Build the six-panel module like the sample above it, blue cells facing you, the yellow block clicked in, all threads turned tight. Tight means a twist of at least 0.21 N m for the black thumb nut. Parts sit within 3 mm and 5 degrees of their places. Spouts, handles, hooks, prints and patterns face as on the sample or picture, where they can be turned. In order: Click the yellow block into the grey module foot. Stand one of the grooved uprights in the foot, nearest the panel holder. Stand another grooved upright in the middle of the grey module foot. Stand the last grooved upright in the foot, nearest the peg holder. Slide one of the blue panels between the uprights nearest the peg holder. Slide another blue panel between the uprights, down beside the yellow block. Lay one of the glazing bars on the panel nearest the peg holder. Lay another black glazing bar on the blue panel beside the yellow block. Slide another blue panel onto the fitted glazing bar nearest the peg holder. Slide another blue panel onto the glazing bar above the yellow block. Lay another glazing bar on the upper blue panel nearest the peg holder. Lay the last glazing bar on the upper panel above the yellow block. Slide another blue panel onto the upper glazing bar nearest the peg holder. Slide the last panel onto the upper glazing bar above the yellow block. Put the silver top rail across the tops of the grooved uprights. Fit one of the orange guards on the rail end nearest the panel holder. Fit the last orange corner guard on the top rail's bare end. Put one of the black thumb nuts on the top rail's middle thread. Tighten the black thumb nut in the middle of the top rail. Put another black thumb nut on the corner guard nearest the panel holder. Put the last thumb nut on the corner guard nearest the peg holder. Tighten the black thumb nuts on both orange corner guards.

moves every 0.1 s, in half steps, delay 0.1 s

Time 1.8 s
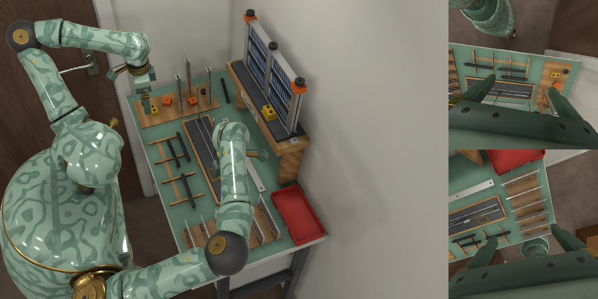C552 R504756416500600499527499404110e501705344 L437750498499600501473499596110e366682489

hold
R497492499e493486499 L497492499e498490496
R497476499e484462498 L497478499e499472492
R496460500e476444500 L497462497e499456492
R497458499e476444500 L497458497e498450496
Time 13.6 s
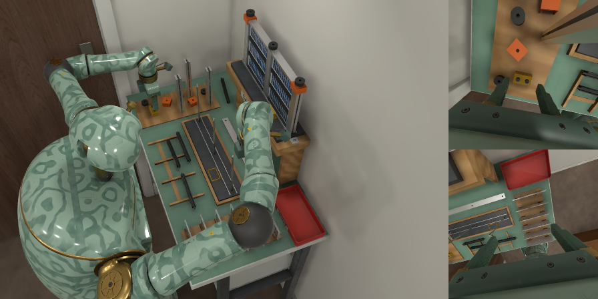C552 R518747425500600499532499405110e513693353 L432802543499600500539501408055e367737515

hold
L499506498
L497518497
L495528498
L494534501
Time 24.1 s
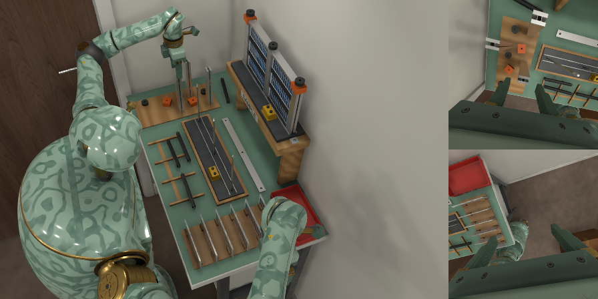C552 R531750359501600500532499405110e505700291 L458764546499600500537501407052e392728526

L500512500
L500524500
L498538501
L498544501
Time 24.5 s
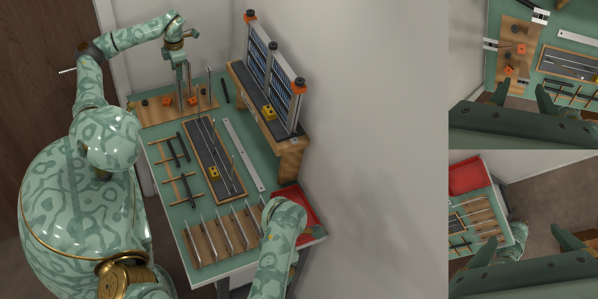C552 R531750359501600500532499405110e505700291 L458769546498600501537501407052e391729526

L498542501
L500536500500500500500
L499526498
L499516498
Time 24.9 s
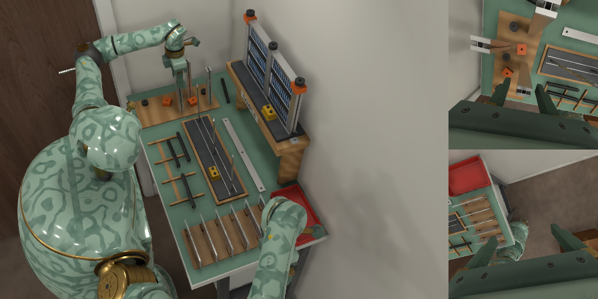C552 R531750359501600500532499405110e505700291 L458777546498600500537501407052e390730525

L498508501
hold
hold
L499498498500500500467
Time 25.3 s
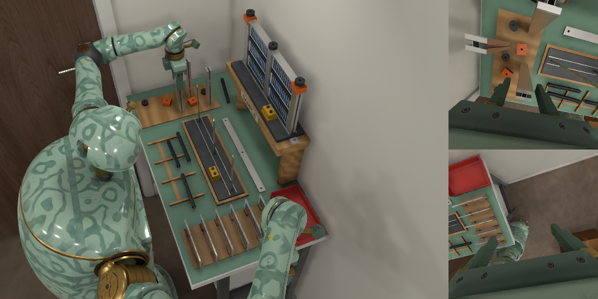C552 R531750359501600500532499405110e505700291 L458778546498600500537501407052e390730525

hold
hold
hold
L500496500
L500478500500500500492
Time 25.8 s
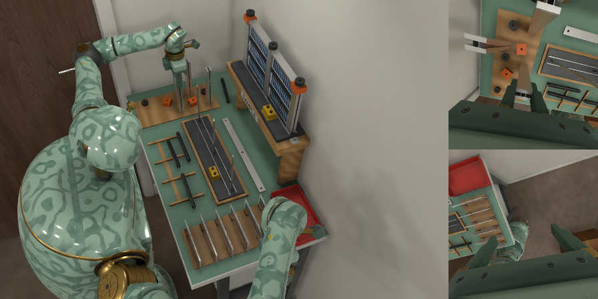C552 R531750359501600500532499405110e505700291 L458778546498600500537501407026e390730525

L500454500
L499426498
L500406491
L508406474
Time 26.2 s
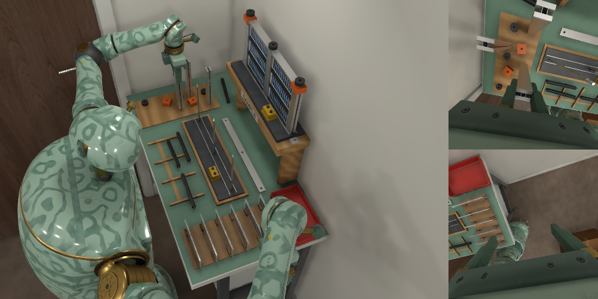C552 R531750359501600500532499405110e505700291 L458769546498600500537501407026e391729526

L515418456
L523434435
L528446417
L531454409
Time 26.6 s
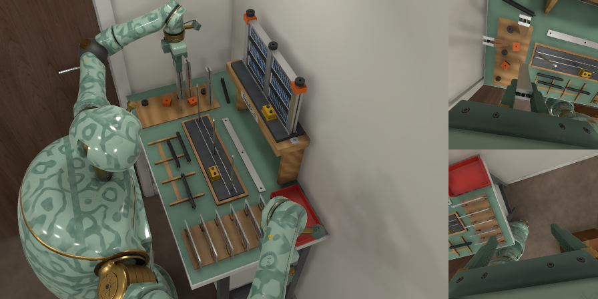C552 R531750359501600500532499405110e505700291 L462751535498600500537501407026e398723527

L532458405e537468499
L533458402e541462499
L534458404e551460497
L534458404e552458494
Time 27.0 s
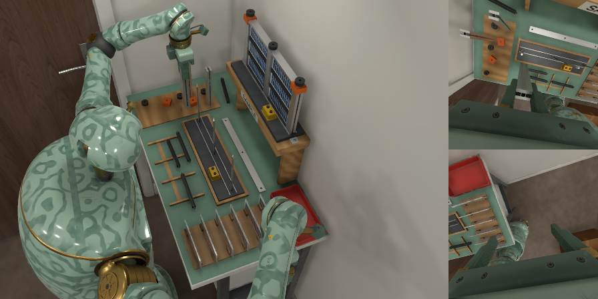C552 R531750359501600500532499405110e505700291 L469742515499600500537501407026e407716526

L534458404e559454489
L533458402
L533458402
L534458404
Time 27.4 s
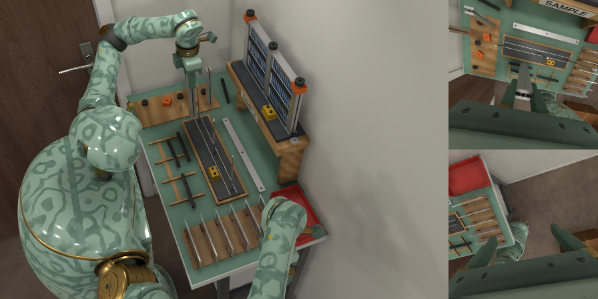C552 R531750359501600500532499405110e505700291 L476733495499600501537501407026e420707523

L534458404e576456468
L535458403e575454462
L538460404
L547468409
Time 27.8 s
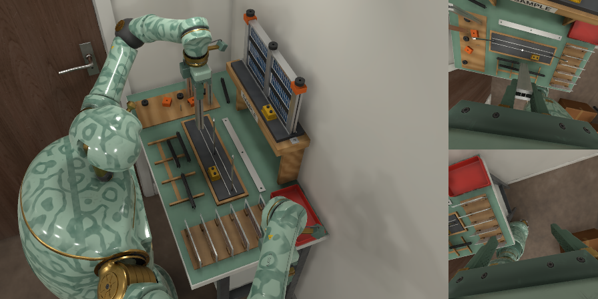C552 R531750359501600500532499405110e505699291 L484724475499600500537501407026e436698516

L558476415
L569486425
L579494432
L576506440
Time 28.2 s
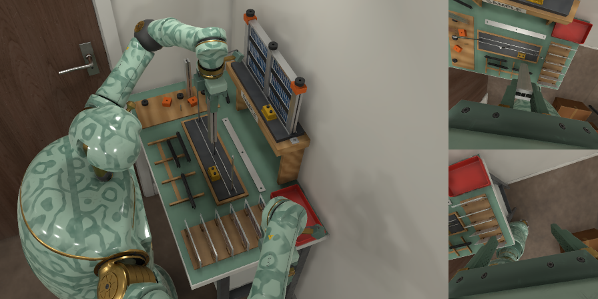C552 R531750359501600500532499405110e505699291 L497720458499600500537501407026e453693503

L566514451
L540512471
hold
hold
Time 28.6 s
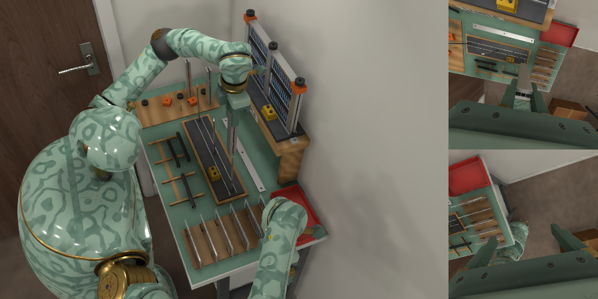C552 R531750359501600500532499405110e505699291 L508722450499600500537501407026e460694496

hold
hold
hold
L503506501
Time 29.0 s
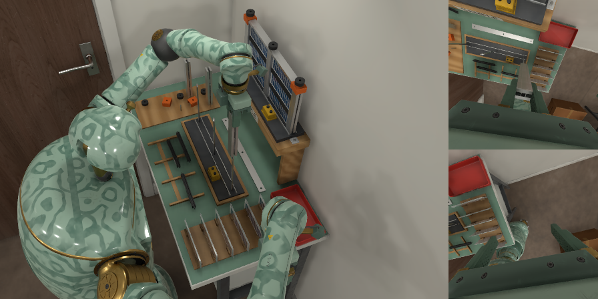C552 R531750359501600500532499405110e505699291 L508722450499600500537501407026e460694497

L503514501
L501516502
L500512500
L497508499
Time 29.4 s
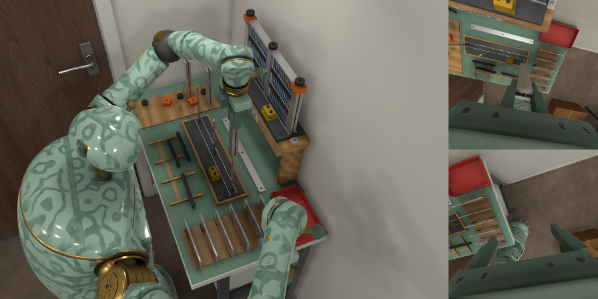C552 R531750359501600500532499405110e505699291 L508725450499600500537500407026e461696497

L497504499
hold
L500500500
hold
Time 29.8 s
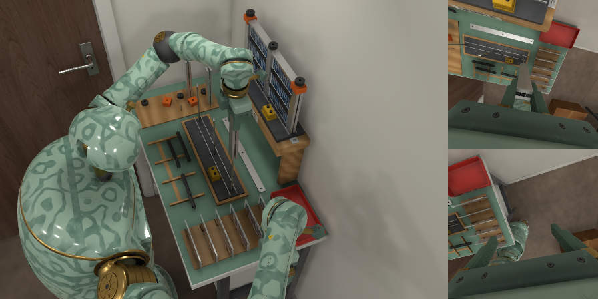C552 R531750359501600500532499405110e505699291 L508726450499600500537501407026e461697498

hold
hold
L497514499
L497536499
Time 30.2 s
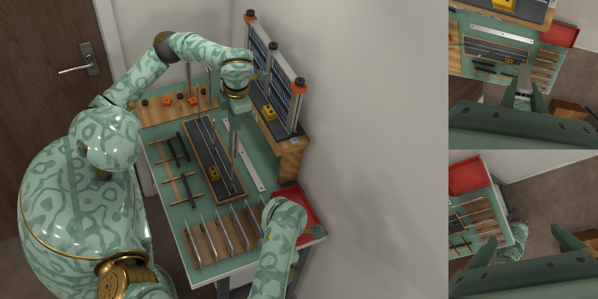C552 R531750359501600500532499405110e505699291 L508727450499600500537501407026e461697498

L498562501
L499580503
L500590500
L497590499e508568518
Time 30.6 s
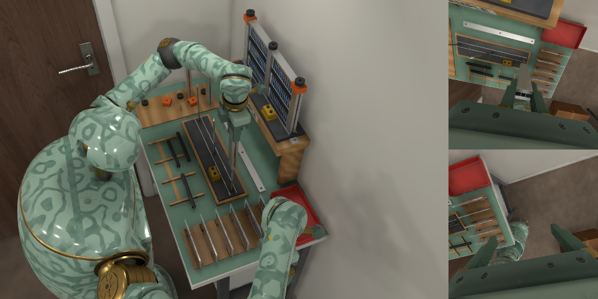C552 R531750359501600500532499405110e505700291 L508744450499600500537501407026e463708502

L497588499e508568514
L497588499
L497590499
L498584501
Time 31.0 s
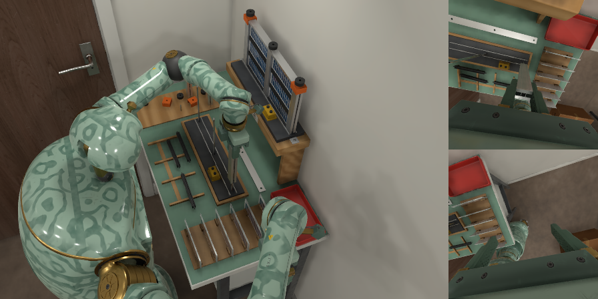C552 R531750359501600500532499405110e505700291 L508763450499600500537501407026e464722505

L498568501
L499548498
L499528498
L497512499
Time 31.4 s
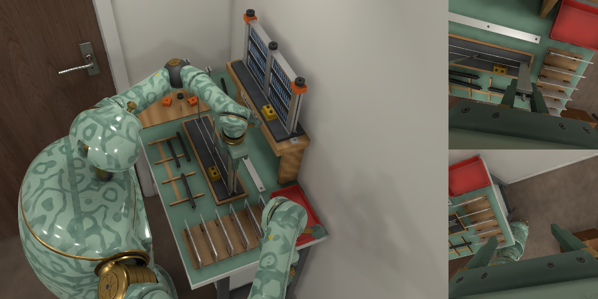C552 R531750359501600500532499405110e505700291 L508775450499600501537501407026e464729505

L498502501
hold
hold
L500500500500502500526
hold
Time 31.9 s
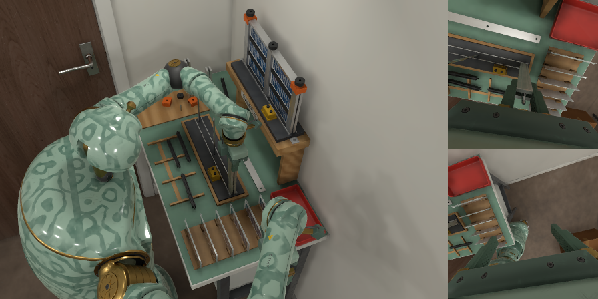C552 R531750359501600500532499405110e505700291 L508775450499600500537501407026e464730506

L498500501500500500500
hold
L499496498
L499478498
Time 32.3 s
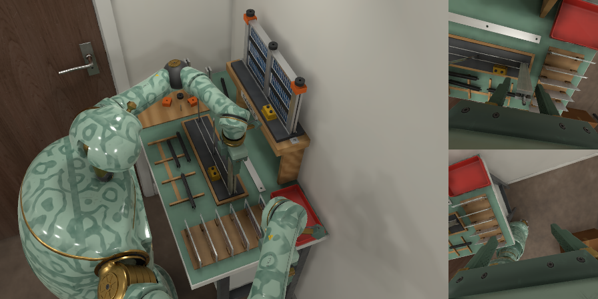C552 R531750359501600500532499405110e505700291 L508775450499600500536501407052e464730506

L498456501
L498432505
L497416512
L491430535
